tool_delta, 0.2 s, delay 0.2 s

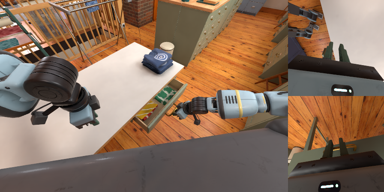R 207 617 295, -29 92 26, -68 -1 -73, 20. L -184 358 145, -1 100 0, -42 0 91, 20. Base. Head -8 55. Camera 1309, 0 82 57, 100 0 0

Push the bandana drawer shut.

R463501513500499500501 L500500500 B500500500
